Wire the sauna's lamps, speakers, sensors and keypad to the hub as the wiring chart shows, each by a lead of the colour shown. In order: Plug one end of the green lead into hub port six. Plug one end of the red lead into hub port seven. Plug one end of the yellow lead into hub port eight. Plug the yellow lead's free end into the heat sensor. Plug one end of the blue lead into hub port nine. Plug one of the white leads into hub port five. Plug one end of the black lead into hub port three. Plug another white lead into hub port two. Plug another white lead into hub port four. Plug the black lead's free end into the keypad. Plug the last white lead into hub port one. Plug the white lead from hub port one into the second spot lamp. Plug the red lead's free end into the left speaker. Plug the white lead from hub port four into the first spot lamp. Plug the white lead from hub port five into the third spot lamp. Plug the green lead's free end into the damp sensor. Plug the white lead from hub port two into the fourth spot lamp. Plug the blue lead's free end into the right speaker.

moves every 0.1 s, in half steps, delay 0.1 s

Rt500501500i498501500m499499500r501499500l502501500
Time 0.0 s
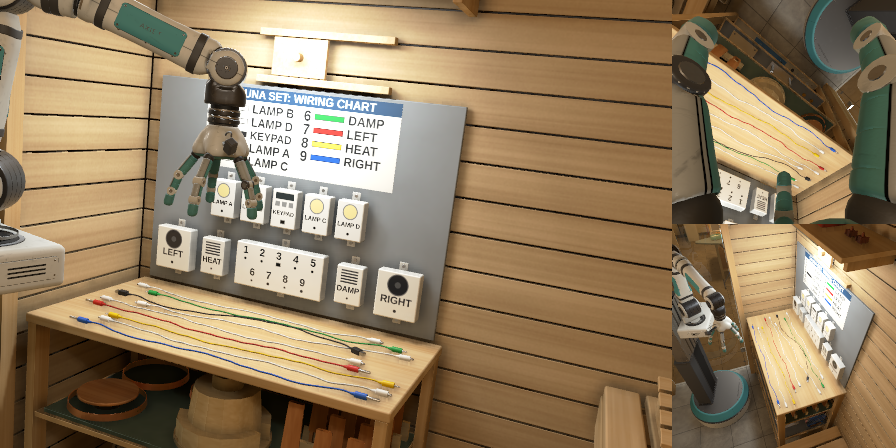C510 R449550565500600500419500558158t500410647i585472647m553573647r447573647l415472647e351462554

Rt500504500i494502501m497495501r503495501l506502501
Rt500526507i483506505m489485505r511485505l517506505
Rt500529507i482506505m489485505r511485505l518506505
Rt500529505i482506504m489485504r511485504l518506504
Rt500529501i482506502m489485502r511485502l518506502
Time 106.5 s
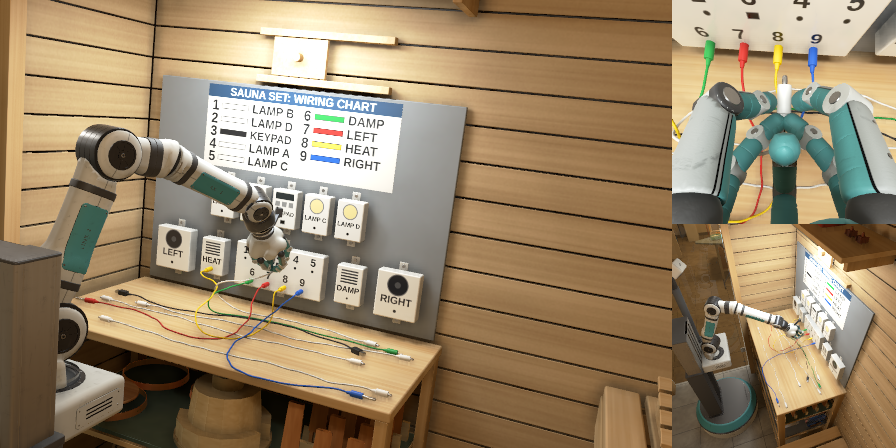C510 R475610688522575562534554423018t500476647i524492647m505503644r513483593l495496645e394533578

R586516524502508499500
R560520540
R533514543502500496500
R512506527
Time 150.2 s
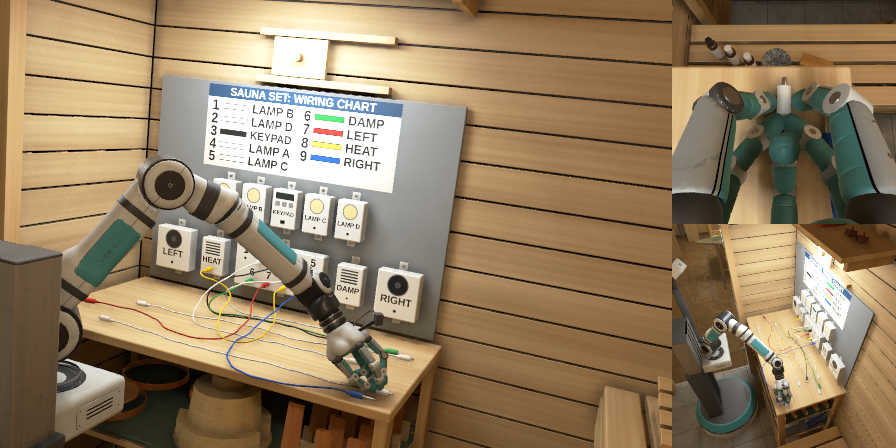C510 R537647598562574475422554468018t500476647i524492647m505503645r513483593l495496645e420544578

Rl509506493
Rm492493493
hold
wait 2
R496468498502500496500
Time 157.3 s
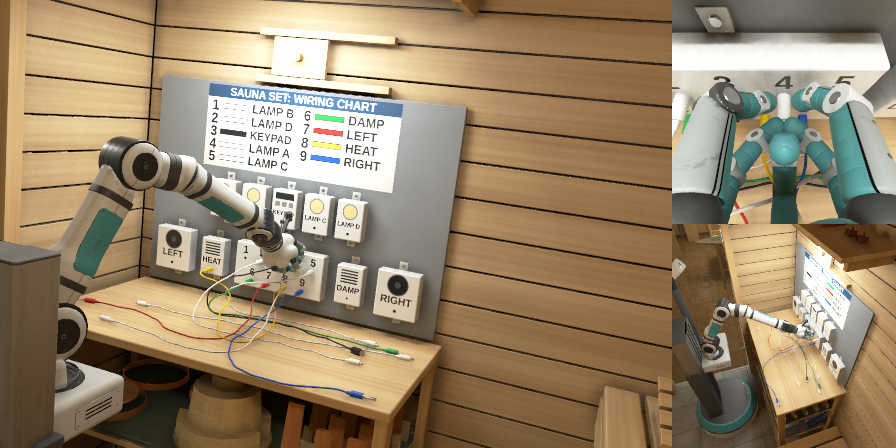C510 R480613708531557576538566435019t500476647i524492647m504506645r513483593l493499645e400538588

R499502496
hold
Rm492492493
hold
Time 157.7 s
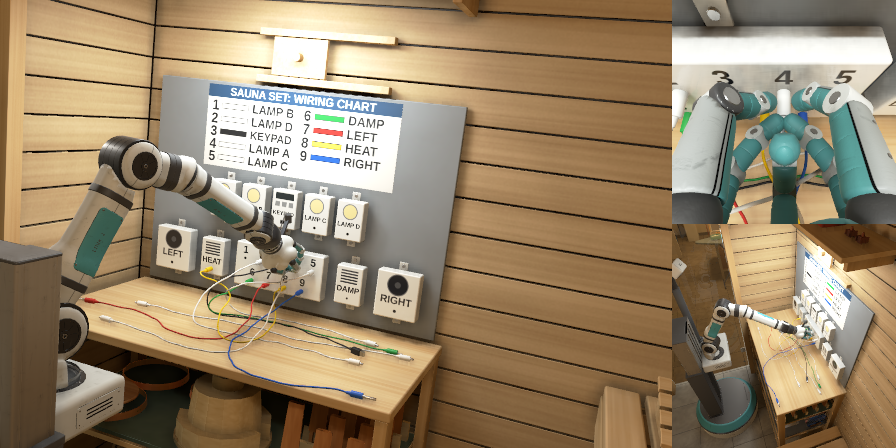C510 R480613708531557576538567436018t500476647i524492647m505504645r513483593l494496645e400538588

Rm499499499l503502498
Rm504506501l493498501
hold
Rm504506501l493498501
Rm505507501l492498501
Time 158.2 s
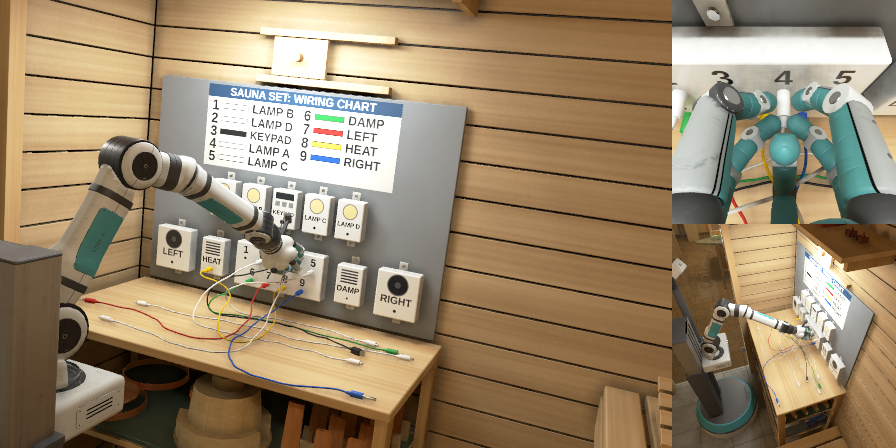C510 R480613708531557576538567436022t500476647i524492647m509509645r513483593l489495645e400538588

Rm502505501l495499501
Rm500503501l497500501
Rl500501501
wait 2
R495476470502502499500
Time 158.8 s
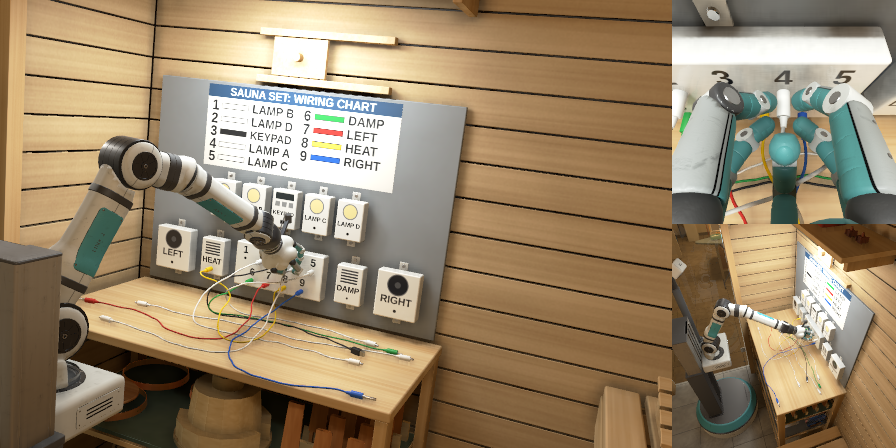C510 R480613708531557577538567436025t500476647i524492647m510513646r513483593l484494647e400538588

R493456446503506497500
R502454438507516499500
R514470446510528499500
R522482455510532499500
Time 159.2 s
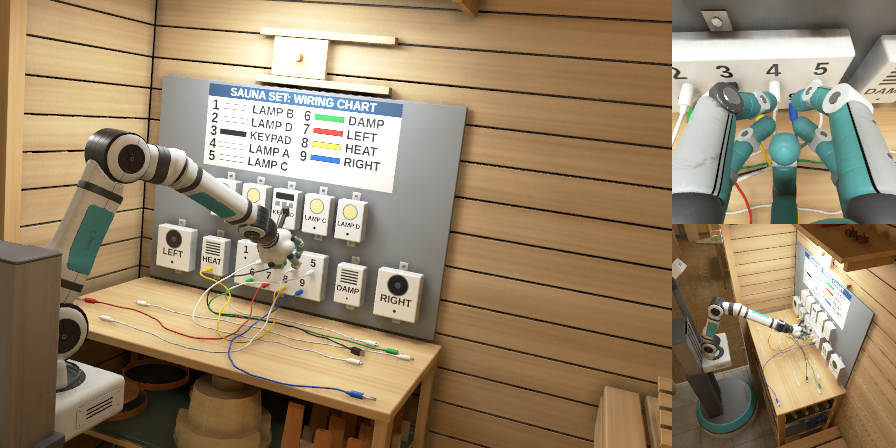C510 R480605697538553576532569435025t500476647i524492647m510513646r513483593l485495647e393533579

R525488461508532501500
R529492463508534501500
R530492467508536501500
R529498470507534502500
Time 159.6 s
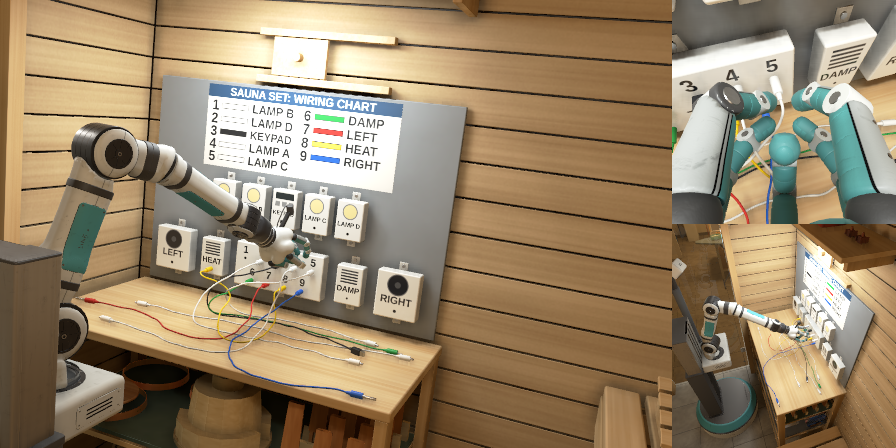C510 R488603688559548565513574434025t500476647i524492647m510513646r513483593l485495647e390532576

R531500471507534502500
R529504473505536503500
R529506475503536503500
R530508477503534503500
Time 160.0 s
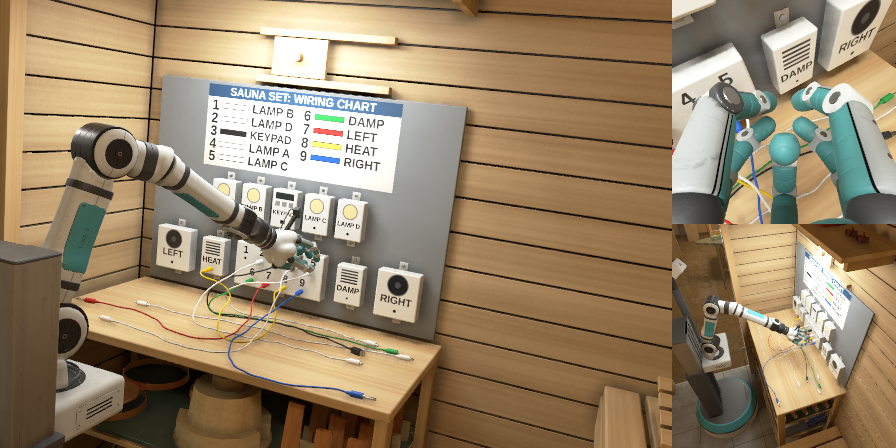C510 R495604682573547550494577436025t500476647i524492647m510513646r513483593l485495647e391533578

R532510478503534503500
R530510480502534506500
R529512481502534506500
R530514483502534506500
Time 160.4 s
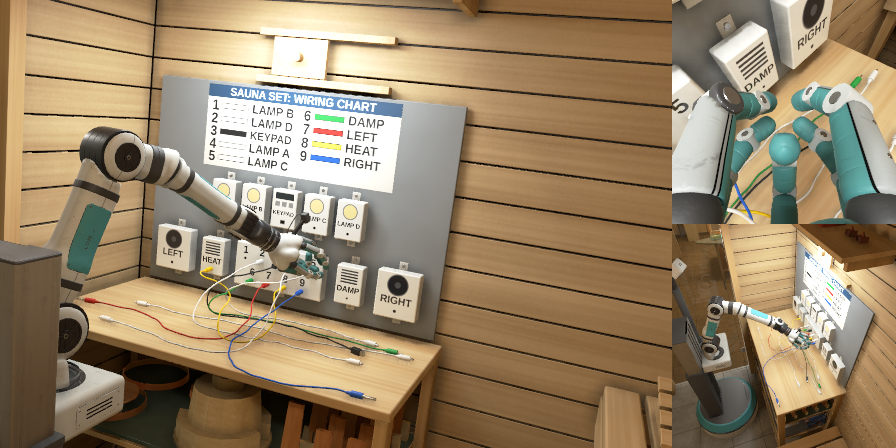C510 R501606678580549533477577441025t500476647i524492647m510513646r513483593l485495647e394535584

R528514484502536506500
R528516484501536507500
R528516487501534507500
R528518487501532507500
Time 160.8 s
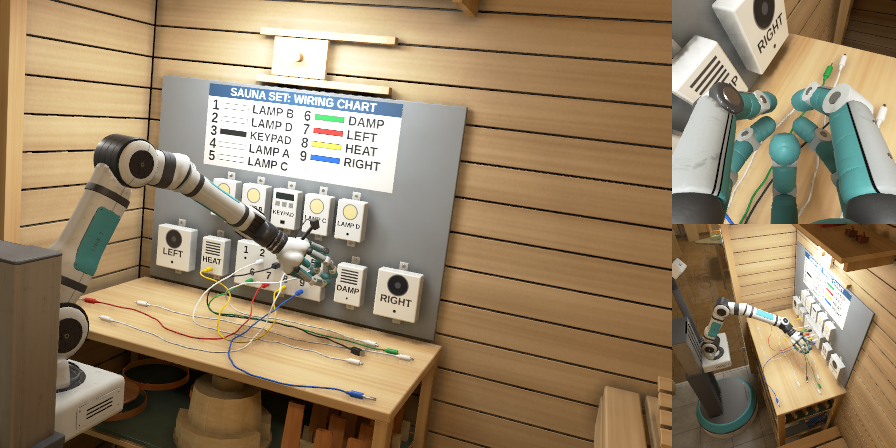C510 R509611674584554509456576452025t500476647i524492647m510513646r513483593l485495647e400540592

R528518487501534507500
R528522487502534509500
R525524489502532512500
R522528489502532512500
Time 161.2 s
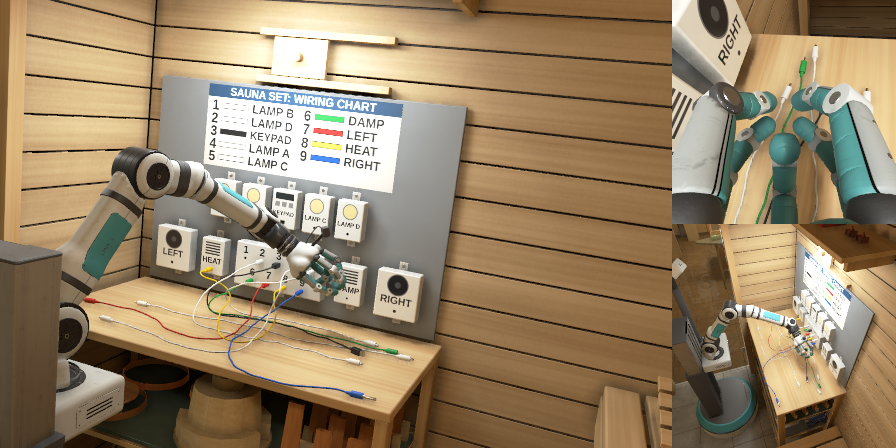C510 R514616672580559491442573464025t500476647i524492647m510513646r513483593l485495647e407547600

R519532489502532512500
R516538491500532513500
R510540494502532514500
R503546497501530517500
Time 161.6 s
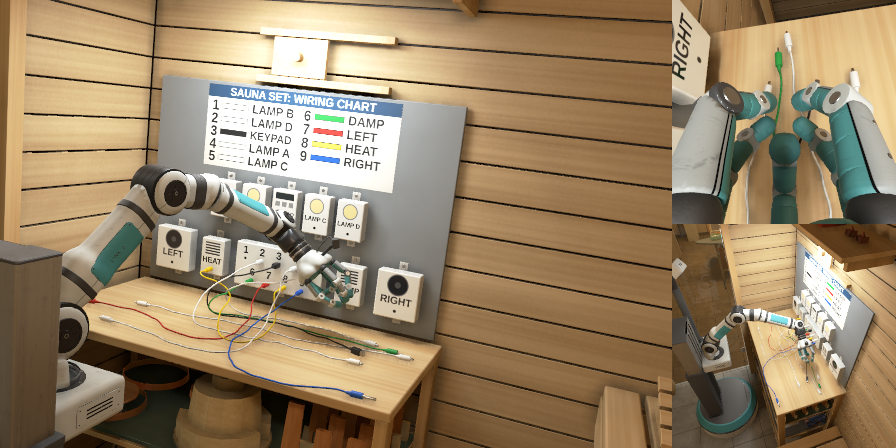C510 R518625669567568472427566483025t500476647i524492647m510513646r513483593l485495647e414557609

R497548500500528516500
R494544502499520511500
R491534502499510508500
R493518501
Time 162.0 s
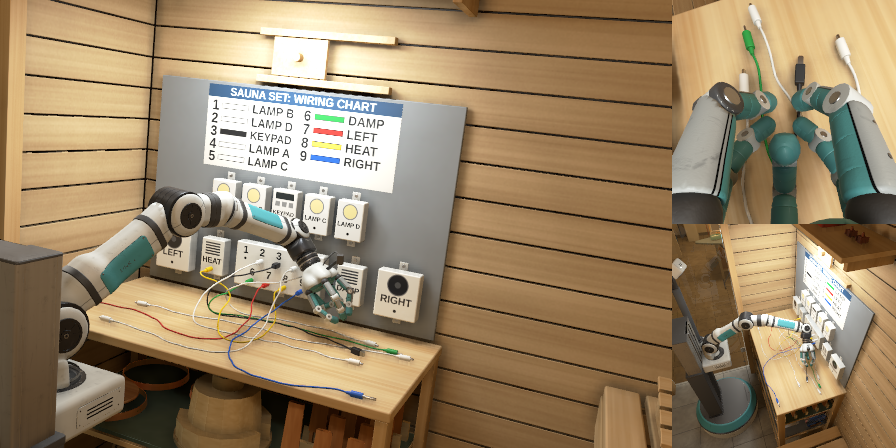C510 R517634670556574462419559494025t500476647i524492647m510513646r513483593l485495647e420567615

hold
hold
hold
R516508476497500503500
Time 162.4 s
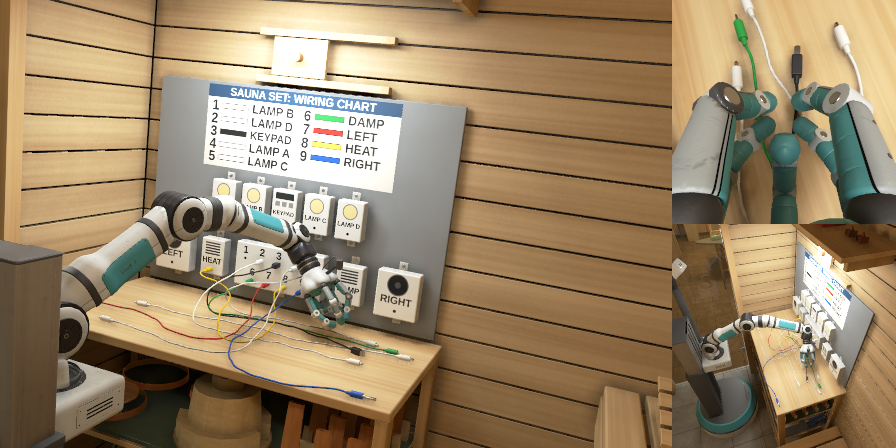C510 R516636670555574462419558495025t500476647i524492647m510513646r513483593l485495647e420568615

R534520453495500504500
R539526446495500504500
R532524454497500503500
R523530468497500503500
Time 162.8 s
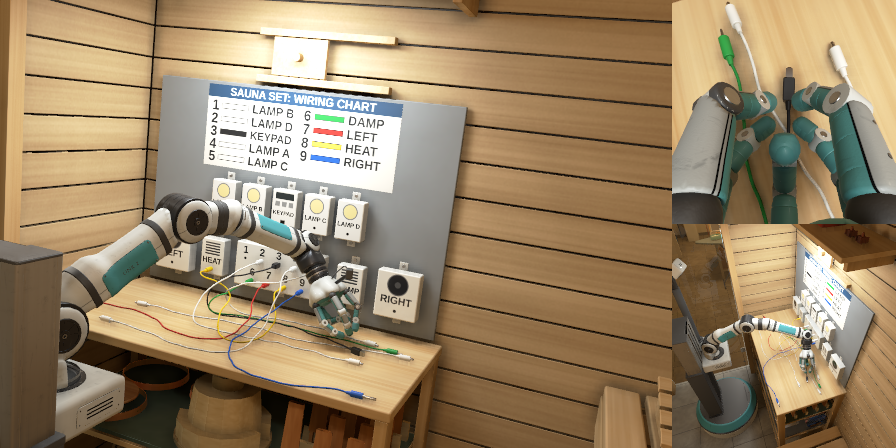C510 R524641660553574459417555493025t500476647i524492647m510513646r513483593l485495647e424568612

R513534481497498503500
R505524490
R500512494498500501500
hold
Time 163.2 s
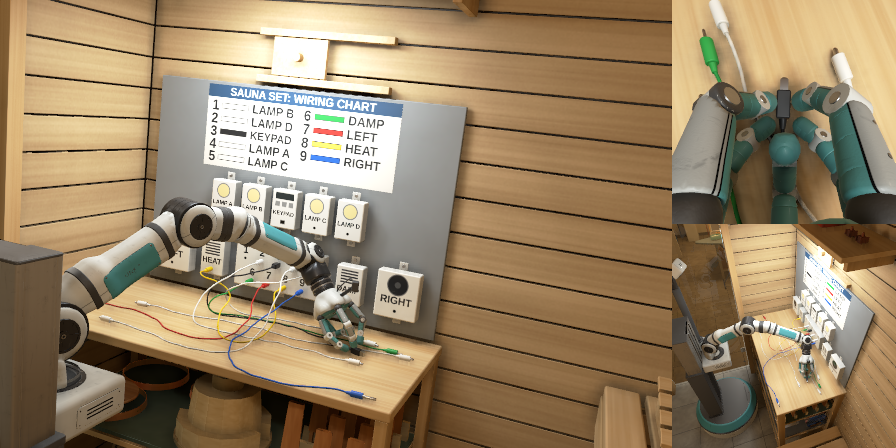C510 R525647657552574458416554491025t500476647i524492647m510513646r513483593l485495647e426570612

hold
hold
hold
Rm495494500l508503499
Rm495493499l509503498
